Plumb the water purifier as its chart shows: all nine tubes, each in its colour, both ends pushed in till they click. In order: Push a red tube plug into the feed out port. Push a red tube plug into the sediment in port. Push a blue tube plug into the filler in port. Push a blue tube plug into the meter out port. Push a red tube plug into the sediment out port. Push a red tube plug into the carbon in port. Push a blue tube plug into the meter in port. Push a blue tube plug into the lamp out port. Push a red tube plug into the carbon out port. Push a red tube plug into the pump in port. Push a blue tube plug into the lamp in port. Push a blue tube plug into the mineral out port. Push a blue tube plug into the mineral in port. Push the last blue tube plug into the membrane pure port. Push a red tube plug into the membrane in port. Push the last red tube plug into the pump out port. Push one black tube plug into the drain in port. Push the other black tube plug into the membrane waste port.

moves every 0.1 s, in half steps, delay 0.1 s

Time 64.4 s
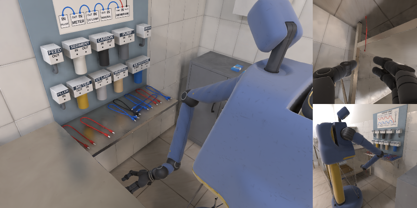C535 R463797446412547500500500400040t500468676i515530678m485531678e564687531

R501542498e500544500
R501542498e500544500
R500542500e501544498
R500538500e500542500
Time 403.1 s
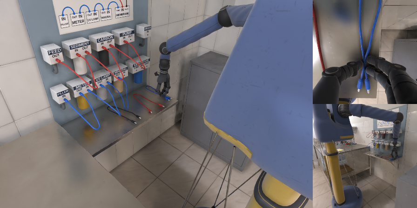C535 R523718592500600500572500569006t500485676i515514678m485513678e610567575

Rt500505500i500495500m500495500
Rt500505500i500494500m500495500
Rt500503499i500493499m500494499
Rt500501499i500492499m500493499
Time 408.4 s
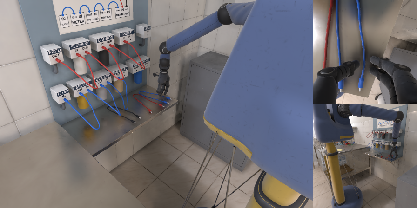C535 R523716590500600500552500586025t500475677i515523678m485523678e609564576

R507464490501504498500
R515470481500510500500
R525480471500516500500
R532494464500522500500
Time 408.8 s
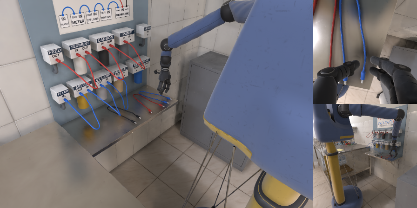C535 R525710588500600500556500583025t500475677i515523678m485523678e613561577

R531500461500522500500
R528504469500518500500
R518502476498512499500
R509500487498506499500
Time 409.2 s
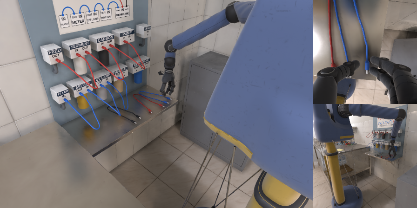C535 R532711581500600500567500574025t500475677i515523678m485523678e621562578

hold
hold
R503504499500496500500t500501500
R506510502500490500500t500504499i500498500m500498500
R509520504500486500500t500502500
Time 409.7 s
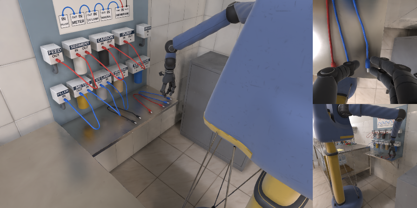C535 R532711580500600500567500574025t500476677i515523678m485523678e621562577

R508524506500486500500t500502500
R506520502t500502500i500498500m500498500
R503510499t500504500i500496500m500496500
R499502497t500504500i500496500
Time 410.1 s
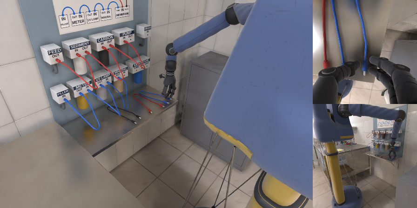C535 R533716582500600500561500579020t500479676i515521678m485521678e620564577

Rt500504500i500496500m500496500
Rt500504500i500496500m500496500
Rt500504500i500496500m500496500
R501498498t500504500i500496500m500496500
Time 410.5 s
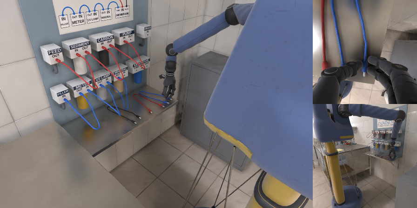C535 R533717582500600500561500579010t500484676i515516678m485516678e620565577

R502498497t500499500i500496500m500501500
R508498488i500496500m500501500
R515496478i500495500
R528496466i500495500e518496502
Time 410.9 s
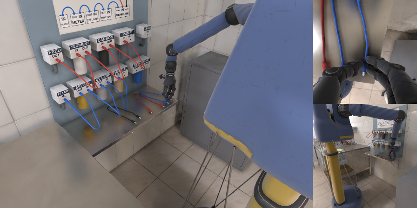C535 R534717581500600500561500579007t500484676i515512678m485516678e621565577

R536498454i500495500
R541498446i500495500
R545500444i500499500
R544500445500502500500t500504499i500498499m500497499
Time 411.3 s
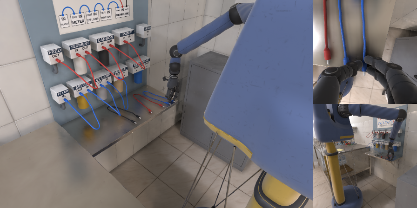C535 R541717573500600500561500579006t500483677i515507678m485516678e627564578

R539500449t500506498i500497498m500496499
R531500461
R520500475m500497499
R509506487496500495500i500498499
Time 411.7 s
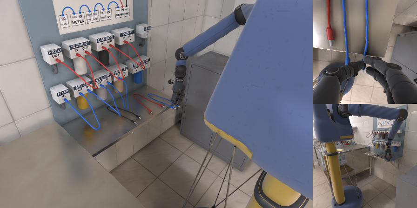C535 R549717563500600500562500579000t500488675i515505677m485513677e634564578

R502514494494500491500t500501500
R498514499496500492500t500497501i500505501m500503501
R500508500496500495500t500490501i500514501m500509501
Rt500486501i500517501m500513501
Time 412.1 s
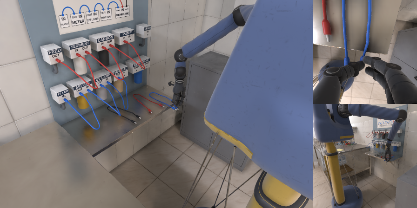C535 R550720562504600497562500579000t500488675i515504677m485512677e631566577

Rt500489501i500516501
hold
R499498497
hold
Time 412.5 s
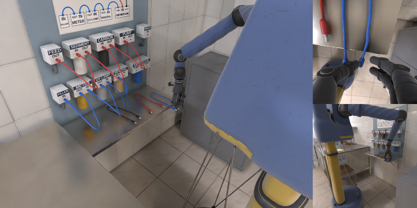C535 R550720562505600496562500579026t500475676i515523678m485524678e630566577

hold
hold
R496506495496514495500
R493516493491530492500
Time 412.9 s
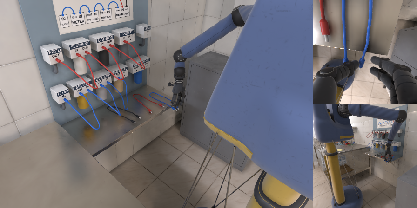C535 R550721562505600496562500578028t500474676i515524678m485525678e629567577

R491522492489536488500
R494520491490534491500
R494510494494522494500
hold
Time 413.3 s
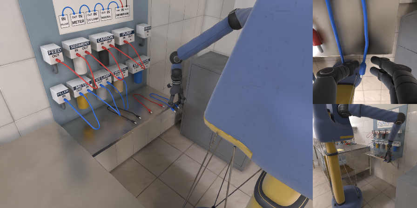C535 R549725560510599487579500561028t500474676i515524678m485525678e625572576

hold
R499496497500500500500t500504500i500496500m500496500
Rt500505500i500495500
Ri500495500m500496500
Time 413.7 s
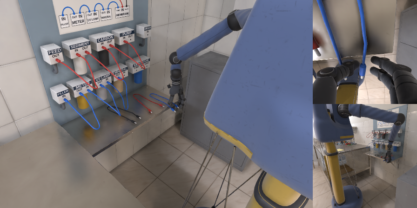C535 R549725560510599486580500560026t500475676i515524678m485524678e625572576

Rt500505500i500495500m500495500
Rt500505500i500495500
Rt500505500i500495500m500495500
Rt500505500i500495500m500495500
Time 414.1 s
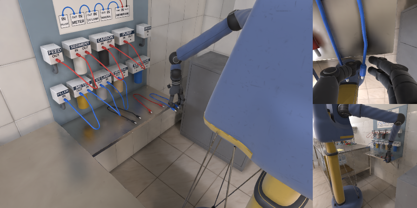C535 R549725560510599486580500560014t500482676i515517678m485518678e625572576

Rt500505500i500495500m500495500
Rt500505500i500495500m500495500
Rt500505500i500494500m500495500
Rt500504500i500495500m500495500
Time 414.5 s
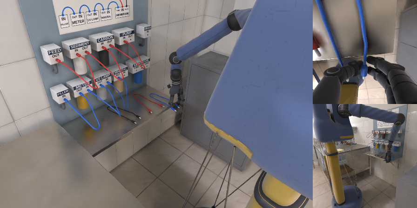C535 R549725560510599486580500560001t500488676i515511678m485512678e625572576

Rt500503500m500495500
Rt500504499i500496499m500497499
Rt500508496i500493497m500494497
Rt500509496i500493497m500494497
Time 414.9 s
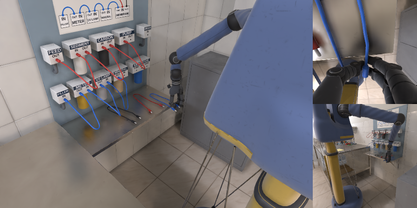C535 R549725560510599486580500560000t500492676i515507678m485507678e625572576

Ri500493497m500494498
Rt500509496i500493497m500494498
Rt500507497
Rt500506497i500494497m500496498
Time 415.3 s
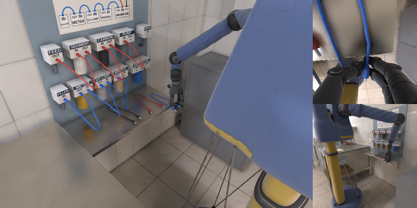C535 R549725560510599486580500560000t500494675i515505677m485506677e625572576

Ri500495498
Rt500500499i500501499m500501499
Rt500489501i500511501m500511501
Rt500482501i500516500m500517501
Rt500483502i500516501m500516502
